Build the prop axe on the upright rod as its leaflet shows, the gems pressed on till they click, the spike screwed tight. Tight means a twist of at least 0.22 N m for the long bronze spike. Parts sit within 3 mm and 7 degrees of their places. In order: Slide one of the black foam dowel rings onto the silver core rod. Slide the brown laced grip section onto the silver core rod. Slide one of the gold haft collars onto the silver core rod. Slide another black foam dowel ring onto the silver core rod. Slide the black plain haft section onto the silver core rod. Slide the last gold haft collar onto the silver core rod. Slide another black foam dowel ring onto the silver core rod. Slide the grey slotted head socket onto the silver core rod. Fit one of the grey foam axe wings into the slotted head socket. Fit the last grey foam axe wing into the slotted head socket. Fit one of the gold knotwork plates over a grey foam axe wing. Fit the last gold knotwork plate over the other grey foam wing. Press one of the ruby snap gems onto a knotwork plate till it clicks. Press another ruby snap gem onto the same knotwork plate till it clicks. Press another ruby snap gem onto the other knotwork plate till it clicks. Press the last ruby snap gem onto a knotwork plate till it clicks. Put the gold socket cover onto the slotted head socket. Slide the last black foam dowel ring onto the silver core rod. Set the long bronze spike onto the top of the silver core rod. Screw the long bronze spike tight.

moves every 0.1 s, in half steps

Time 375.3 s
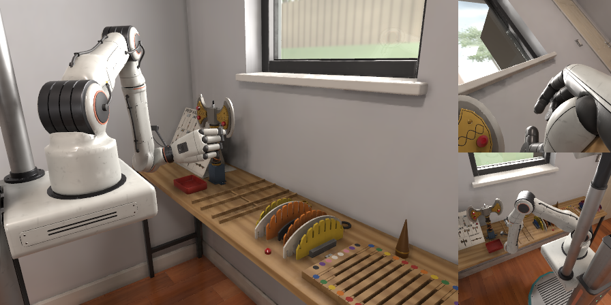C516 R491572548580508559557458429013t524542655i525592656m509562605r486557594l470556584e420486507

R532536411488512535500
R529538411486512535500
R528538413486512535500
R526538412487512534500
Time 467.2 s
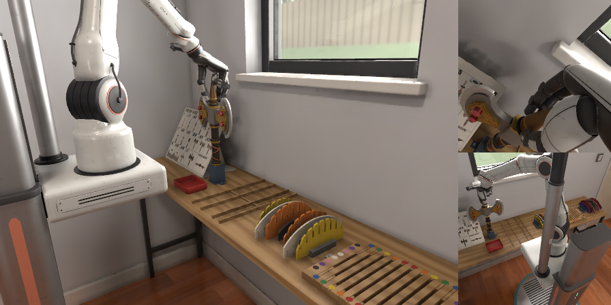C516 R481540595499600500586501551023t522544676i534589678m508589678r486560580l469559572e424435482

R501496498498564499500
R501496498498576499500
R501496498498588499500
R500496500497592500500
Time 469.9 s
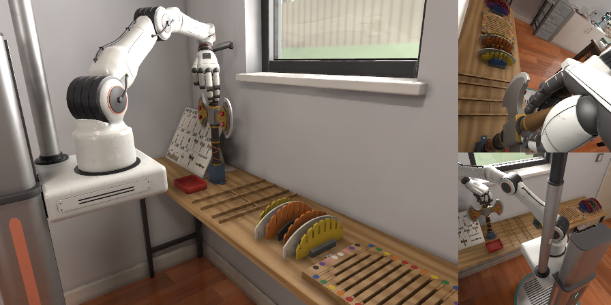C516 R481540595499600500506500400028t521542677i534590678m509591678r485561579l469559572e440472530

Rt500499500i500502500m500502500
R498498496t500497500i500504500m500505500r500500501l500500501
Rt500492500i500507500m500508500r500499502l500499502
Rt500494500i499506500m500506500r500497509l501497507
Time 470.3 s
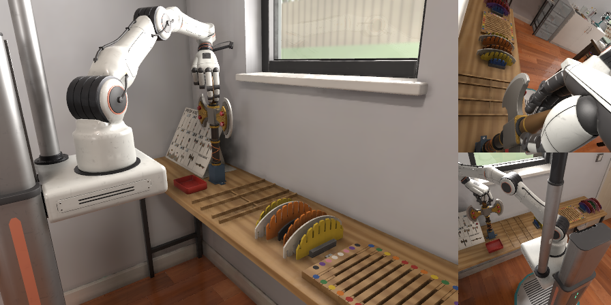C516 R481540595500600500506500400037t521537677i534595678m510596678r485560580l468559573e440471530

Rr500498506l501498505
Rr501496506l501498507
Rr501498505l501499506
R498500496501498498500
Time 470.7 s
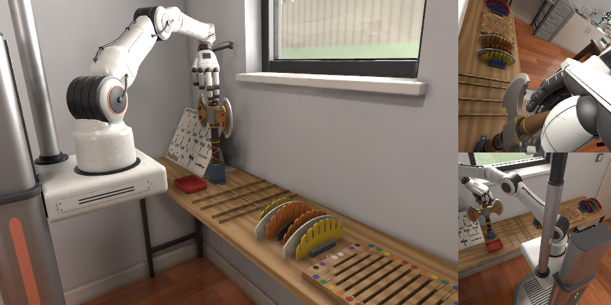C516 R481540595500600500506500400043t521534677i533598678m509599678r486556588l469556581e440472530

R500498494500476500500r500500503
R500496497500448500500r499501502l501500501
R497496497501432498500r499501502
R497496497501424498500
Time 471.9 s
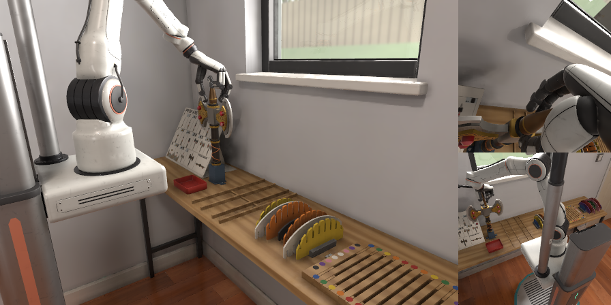C516 R481541595499600498598501520044t521534677i533598678m509599678r486557593l470556584e424438491

R498494496504430498500
R498496496503438500500
R500498494503442500500
R501498496503450500500
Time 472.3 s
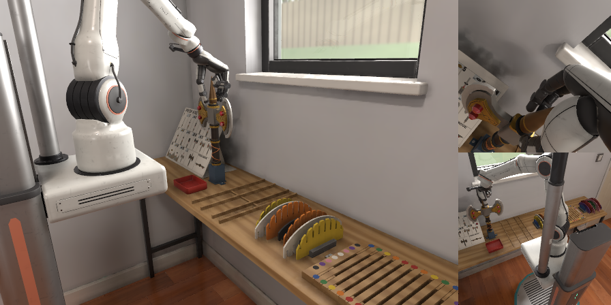C516 R480541595500600498576501565044t521534677i533598678m509599678r486557593l470556584e424435481

R503494497504458501500
R503496497502464501500
R504496495502466501500
R501498496502464501500
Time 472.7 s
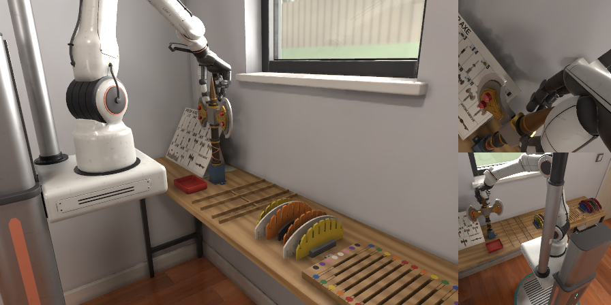C516 R481540594500600499554501584044t521534677i533598678m509599678r486557593l470556584e425435479

R501496496502464501500
R501496498502464501500
R501498498502464501500
R500500497502464501500
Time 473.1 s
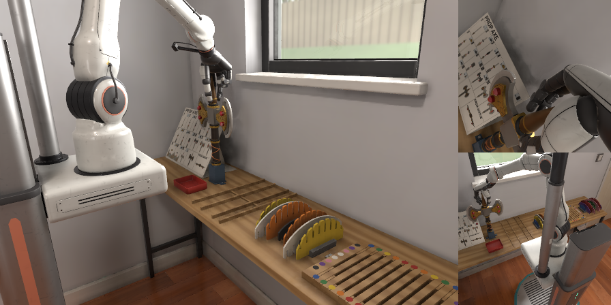C516 R481540595501600499528501596044t521534677i533598678m509599678r486557593l470556584e427435480

R501498496502462501500
R503496497502462501500
R501498498500458503500
R500498497500450503500
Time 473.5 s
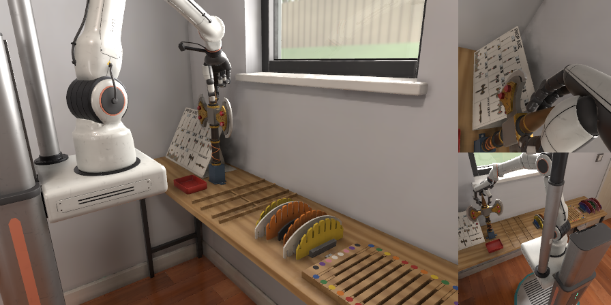C516 R481540594501600499498501600044t521534677i533598678m509599678r486557593l470556584e432437483

R500498497500442503500
R500498497500434503500
R500500497500424503500
R503500497499414502500
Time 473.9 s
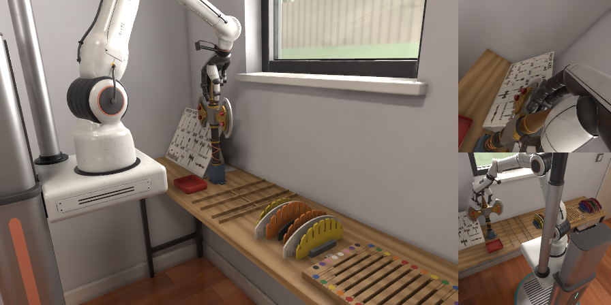C516 R481540595501600500450500587044t521534677i533598678m509599678r486557593l470556584e440442491

R503500497497410503500
R500498497497428503500t500505500i500496500m500495500
R500498497497462503500i500495500m500494500
R498498496t500505500i500495500m500494500
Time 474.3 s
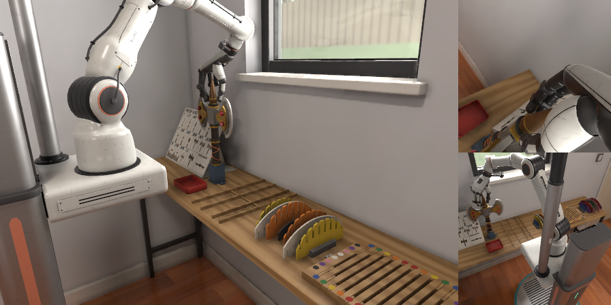C516 R481540595501600501414500551036t521538677i533595678m509595678r486557593l470556584e449450502

Rt500504500i500495500m500494500
R500500497499500502500t500504500i500495500m500494500
Rt500504500i500495500m500494500
Rt500499500i500495500m500500499
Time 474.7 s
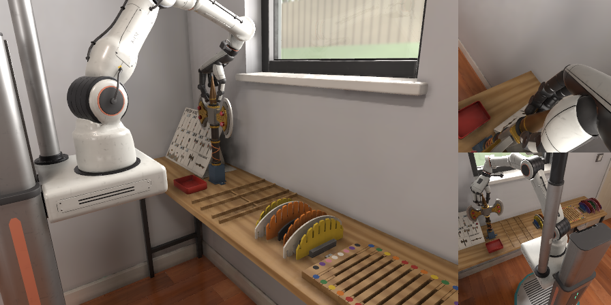C516 R481540595500600500414500551027t521541677i534589678m509590679r486557593l470556584e450451503

Rt500504499i500498499m499497498
R498498496500514500500t501518495i499494497m499491496r500501498l500500498
R498498496500548500500t502527492i498490496m499487495r500500496l501500496
R498498496500576500500t503528491i498488497m499485495r500500496
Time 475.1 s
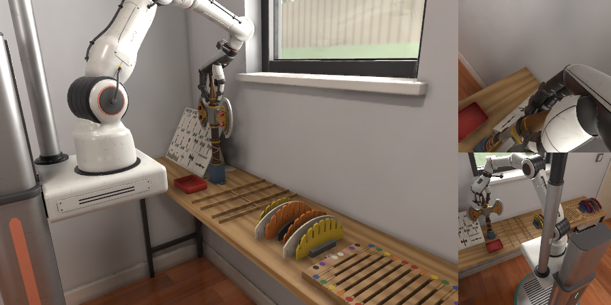C516 R481540595500600499423500564024t521543676i534588677m509589678r486557591l470556582e448448500

R500496494501590498500t504530490i498486496m499484494r500500496l501501496
R501496496503588497500t505533488i498485495m499482493r500501496l501501496
R500496497503576497500r500501496
R498496496503566497500m500483493r500501496l500501497
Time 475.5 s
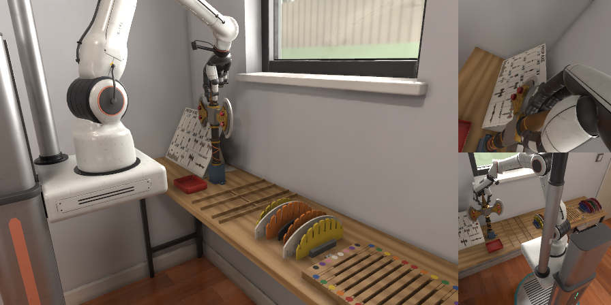C516 R481540595499600498476501597023t521543676i534587677m508588678r486557586l470557578e436439487

R498496496503560497500r500501496l500501497
R498496496503550497500
R500496497501540496500t504533488r499501497l500501497
R500496497500538497500
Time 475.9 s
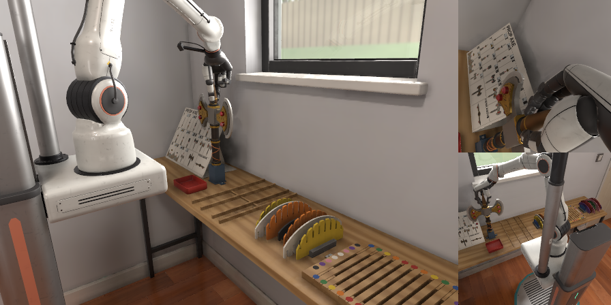C516 R481540594499600499515501599023t521543676i534587677m509588678r486558582l469558574e430436481

R500496497501536498500r500502498l500501498
R498496496501536498500
R500496497500536497500
R498496499500536497500i497485495r499502499
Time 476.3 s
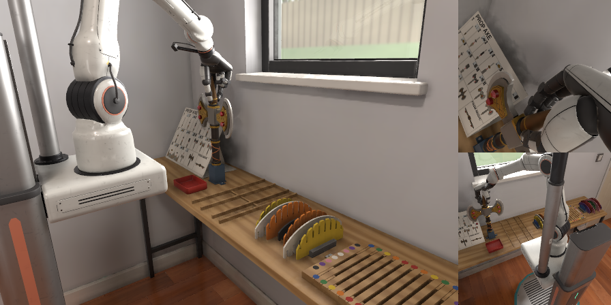C516 R481540594499600500542500591023t521543676i534587677m509588678r486560580l469559572e426435479

R498496499498536499500
R500496497498536499500
R500496497498536499500
R500496497500536497500
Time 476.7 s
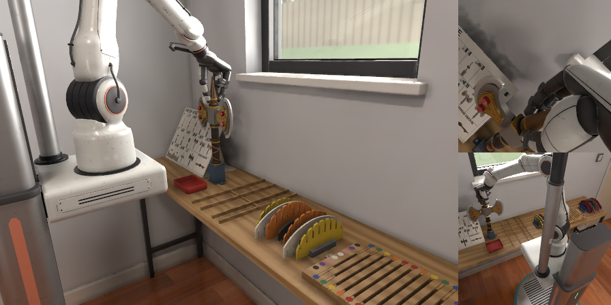C516 R481540594499600500565501576023t521543676i534587678m509588678r485561579l469559572e424435479

R500496497500544497500
R500496497498554499500
R501496498498558499500
R500496500498564499500
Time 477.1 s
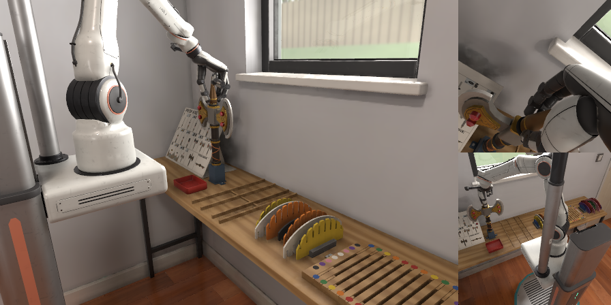C516 R481540594499600500589500546023t521543676i534587678m509588678r485561579l469559572e424436484

R501496498498576499500
R501496498498586499500
R500496500497592500500
R498496499497594500500
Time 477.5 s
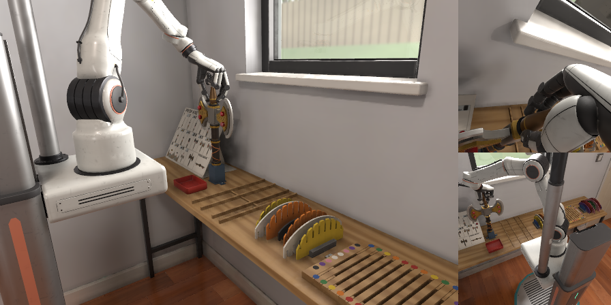C516 R481540594500600501599500484023t521543676i534587678m509589678r485561579l469559572e425441499

R500496497497594500500
R500496497499592502500
R498496499499590502500
R500496497499588502500
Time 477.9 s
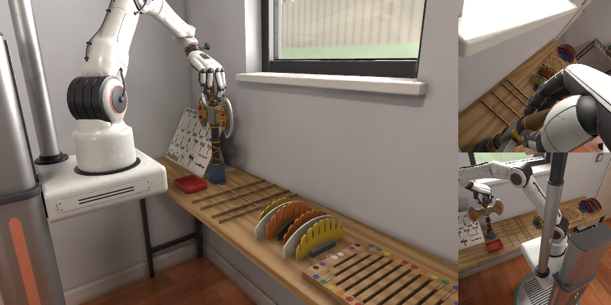C516 R481540595501600501565500424023t521543676i534587678m509589678r485561579l469559572e430454517

R500498497499584502500
R500498497500576503500
R500498497500566503500
R498498496500542503500
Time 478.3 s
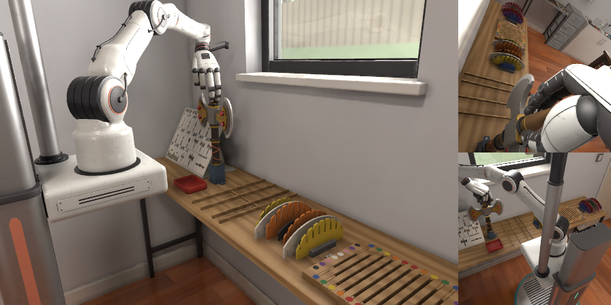C516 R481540595501600500513500401023t521543676i534587678m509589678r485561579l469559572e438469528

hold
hold
Rt503527491i497487495m499485494
Rt502519495i498491497m500490496
R500496497t501507498i499497499m500496499
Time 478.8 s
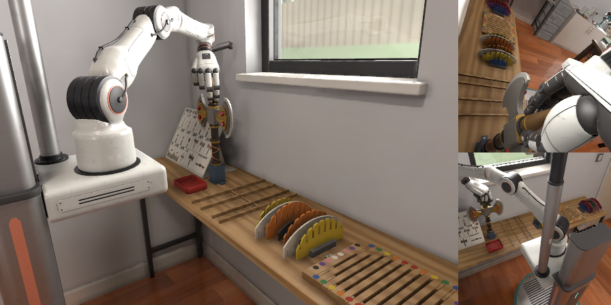C516 R481540595500600500507500400024t521543676i534587678m509589678r485561579l469559572e440471529

Rt500500499i501500500m500501500
Rt500499500i500501500
Ri500502500m500502500
Rt500499500i500502500m500502500
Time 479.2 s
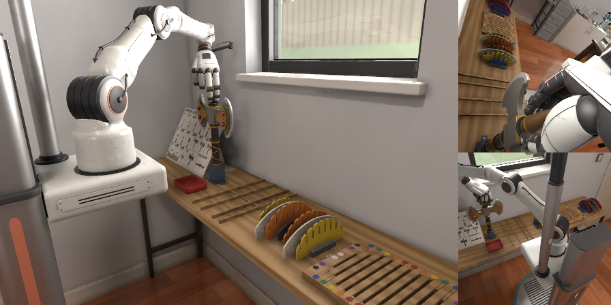C516 R481540595500600500507500400028t521540676i535589678m509590679r485561579l469559572e440471529

Rt500496500i500506500m500506500r500499501l500499501
Rt500492500i500509500m500508499r500496504l501498505
Rt500494500i499507500r501495506
Rt500498500r500498509l501498508
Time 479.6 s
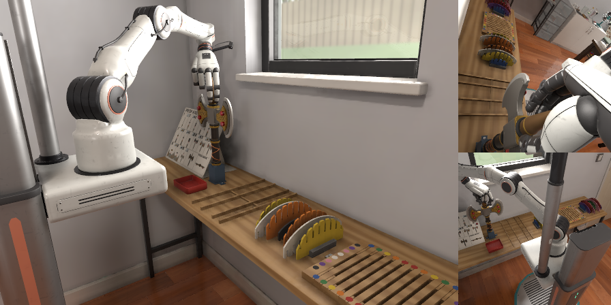C516 R481540595500600500507500400043t521533677i534598678m509599678r486557584l469557576e440471529

hold
Rr500500503l500500504
R498500496500498500500r500500503l501500503
R500500494500474500500m500499500r500500503
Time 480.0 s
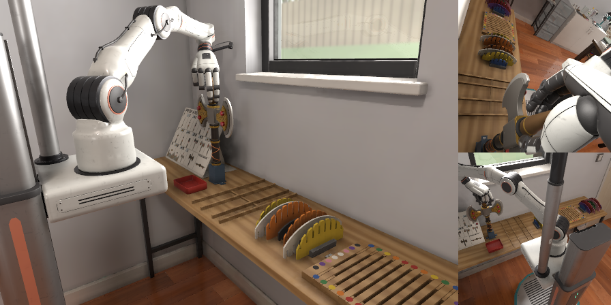C516 R481540595500600500507500400044t521534677i534598678m509599678r486557591l469556583e440471529

R501498496500448500500r500500503
R497494497500432500500l500500501
R497494497501422498500
R498496499501414498500
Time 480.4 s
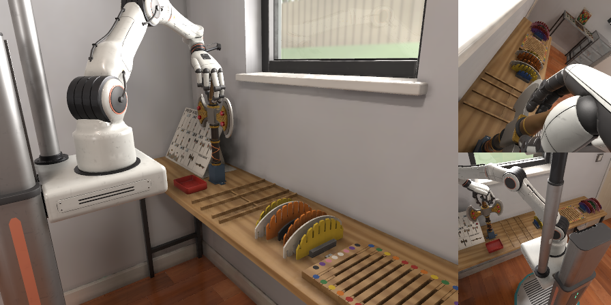C516 R481541594499600499546500411043t521534677i534598678m509598678r486557593l470556584e433459521

R500494497501410498500
R498494499501408498500
R498494496501408498500
R498496496501408498500
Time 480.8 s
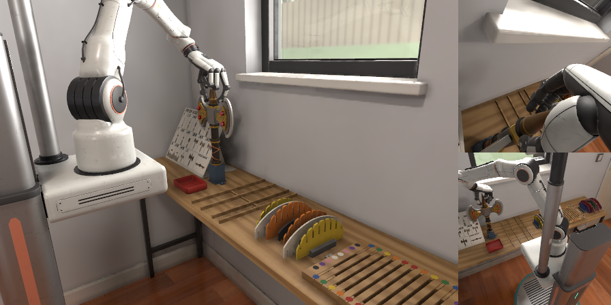C516 R481541595499600499595501469043t521534677i534598678m509598678r486557593l470556585e426445504

R498494496504408498500
R497494497504408498500
R497496495503418500500
R498496496503430500500
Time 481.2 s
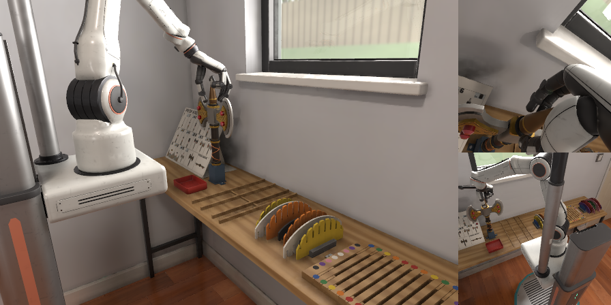C516 R481541595499600498594501535043t521534677i534598678m509598678r486557593l470556585e424437487

R500496497503436500500
R501496496503442500500
R501496496503452500500
R501494496504460501500
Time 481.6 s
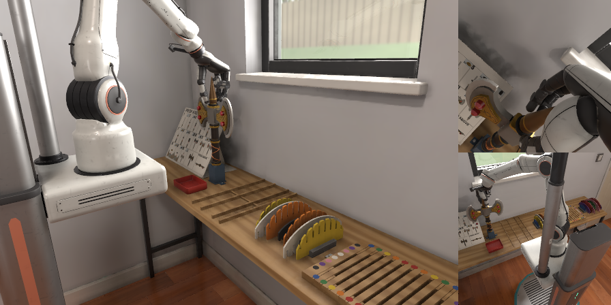C516 R480541595500600498569501572043t521534677i534598678m509598678r486557593l470556585e424435480

R501496496502464501500
R503498497502466501500
R503498497502464501500
R503496497502464501500
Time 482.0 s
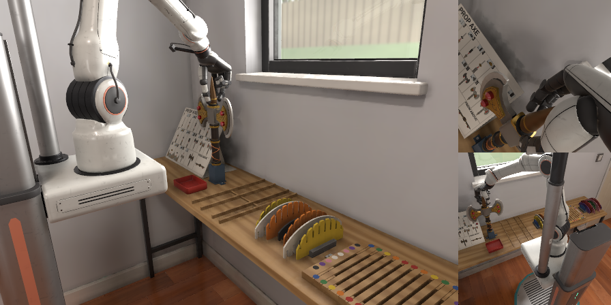C516 R481541594500600499547501588043t521534677i534598678m509598678r486557593l470556585e426435479

R501496496502464501500
R501498496502464501500
R501498498502464501500
R501498498502464501500
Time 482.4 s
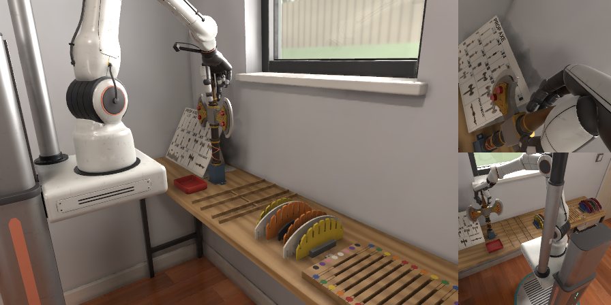C516 R481541594501600499521501598043t521534677i534598678m509598678r486557593l470556585e428435480

R500498497502462501500
R500498497502456501500
R501496498500448503500
R500498497500442503500
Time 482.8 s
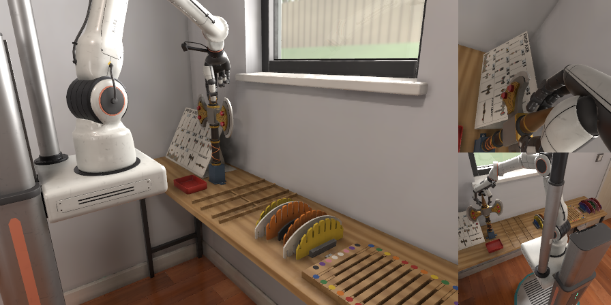C516 R481540594502600500492501600043t521534677i534598678m509598678r486557593l470556585e433437484

R501500496500434503500
R501498496500422503500
R501498498499414502500
R501500498497412503500
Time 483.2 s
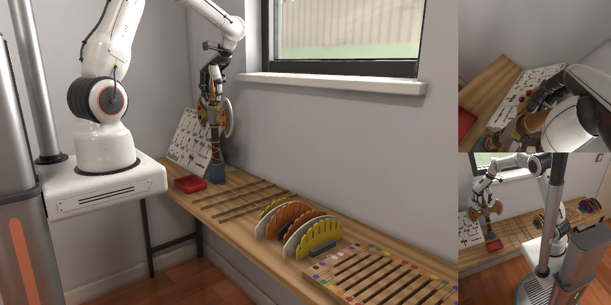C516 R481540595502600501434501576043t521534677i534598678m509598678r486557593l470556585e444444495

R500500497497430503500
R500500497497466503500t500505500i500496500m500496500
hold
Rt500505500i500496500m500495500
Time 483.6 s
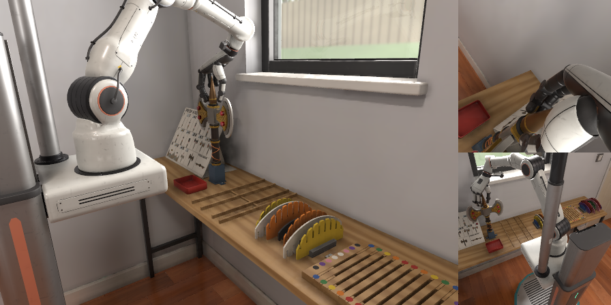C516 R481540595501600501414500551036t521538677i534595678m509595678r486557593l470556585e450451503

R500498497499500502500t500504500i500496500m500496500
Rt500504500i500496500m500496500
Rt500504500i500496500m500495500
Rt500499500i500496500m500501500
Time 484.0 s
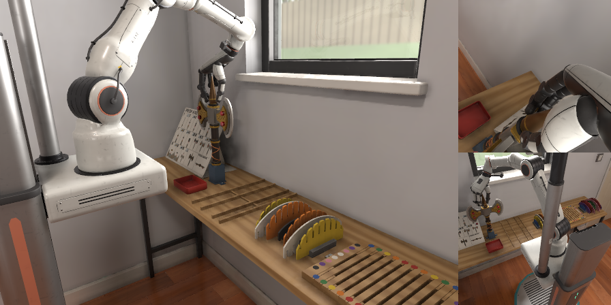C516 R481540595500600500414500551028t521541677i534590678m509591678r486557593l470556585e450451503

Ri500495500m500501500
Rt500502500i499500500m500499500
Rt501514497i499497499m500493498r500501498l501500498
R500498497500516500500t502522494i499492497m500489496r500500496l501500496
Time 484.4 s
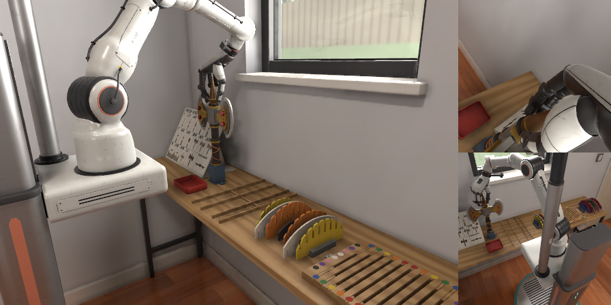C516 R481540595500600500414500551027t521542677i533589678m509591678r486557593l470556584e450451503

R500498497500552500500t502523493i499489496m499488495r500500496
R500498494500580500500t503525492i498488496m499487495r500500496l501501496
R500496494501590498500t503528491i498487496m499485495r500500496l501501496
R500496497503586497500t504531489i498485495m499484494r500501496
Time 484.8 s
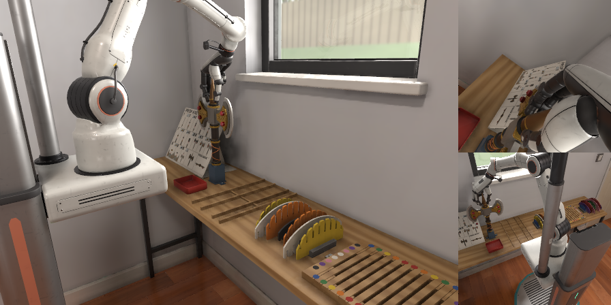C516 R481541595499600498450501587024t521544676i534588678m509590678r486557587l470557579e442442493

R498496496503574497500t504533488m499483493r500501496l500501497
R498496496503566497500i497485495r500501496l500501497
R500496497503558497500r499501496l500501497
R500496497503548497500
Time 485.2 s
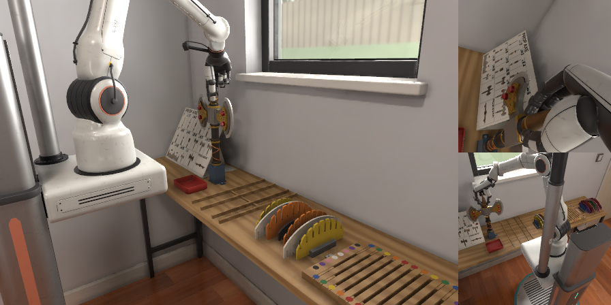C516 R481541595499600499499501600023t522544676i534588678m508590678r486558582l470558575e432437483

R498496496501542496500t503532488m500484493r499502498l500501498
R498496496500538497500
R500496497501536498500
R500496497501536498500r500502499l500500499
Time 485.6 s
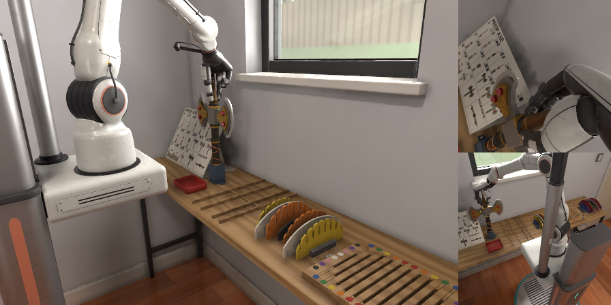C516 R481541594499600500529501596023t521544676i534588678m509590678r486559580l469559573e428435480

R500496497500536497500
R500496497500536497500
R498496499498536499500
R500496497498536499500
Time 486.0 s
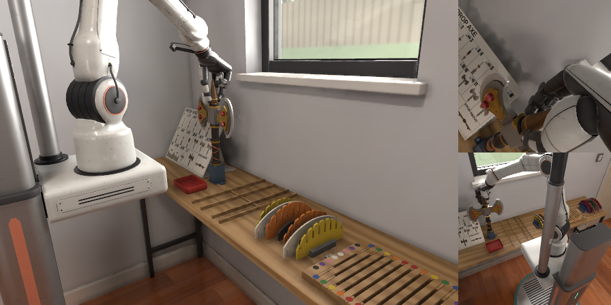C516 R481541594499600500555501584023t521544676i534588678m509590678r486561580l469559572e425435479

R500496497500536497500
R500496497500536497500
R500496497498544499500
R501496498498554499500
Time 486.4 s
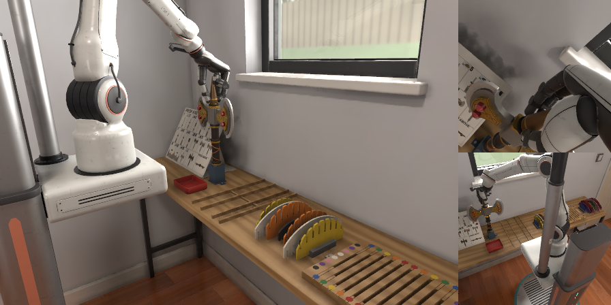C516 R481541594499600500577501564023t521544676i534588678m509590678r486561580l469559572e424435480

R501496498498560499500
R501496498498566499500
R501496498498576499500
R501496498498588499500
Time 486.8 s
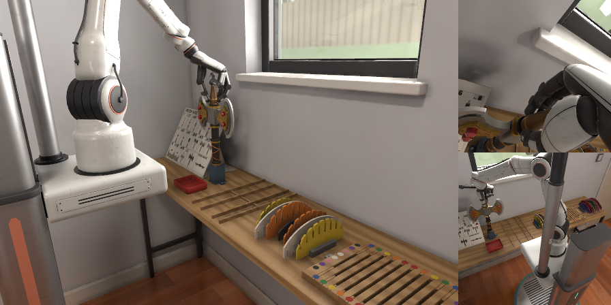C516 R481541594499600501598501518023t521544676i534588678m509590678r486561580l469559572e424438490

R498496499498594499500
R498496499497594500500
R500496497497592500500
R500496497497590500500
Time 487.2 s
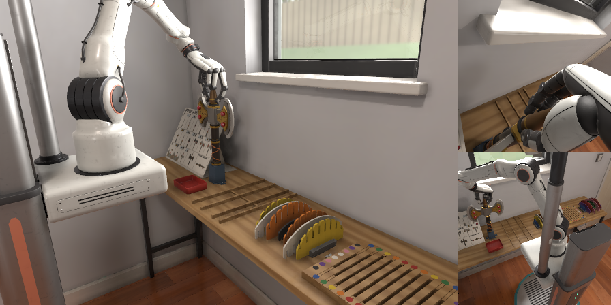C516 R481541594500600501586500449023t521544676i534588678m509590678r486561580l469559572e427447509

R500496497497590503500
R498498499497588503500
R500498497499582502500
R500498497499574502500
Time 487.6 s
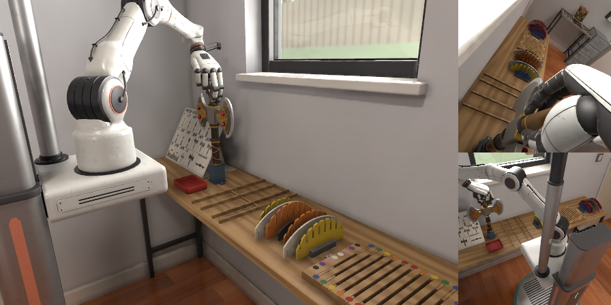C516 R481540595501600500536500407023t521544676i534588678m509590678r486561580l469559572e435463524

R501498496500564503500
R500498497500540503500
hold
Rt502528490i498485495m499485493
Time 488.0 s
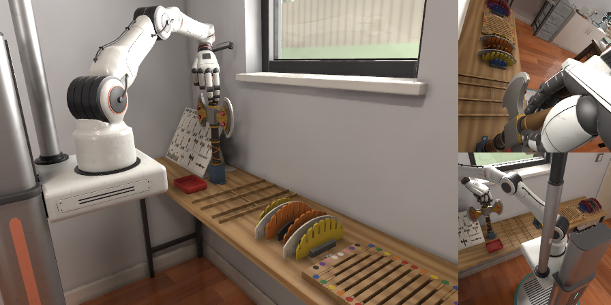C516 R481540595500600500506500400023t522544676i534588678m509590678r486561580l469559572e440471530

R498498496t501521493i498489496m500488495r500501499l500501500
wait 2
Ri498489497
Rt501517496i499492498m499491497
Rt500506499i500497499m500497499
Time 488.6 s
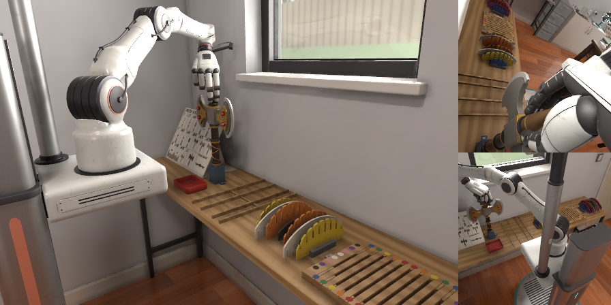C516 R481541595500600500506500400025t521543677i534588678m509590678r486562579l468560572e440471530

Rt500499500i500501500m500501500
hold
Rt500499500i499502500m500502500
Rt500499500i500502500m500502500
Rt500495500i500506500m500506500r500499502l500499502
Rt500493500i500507500m500506500l502496504
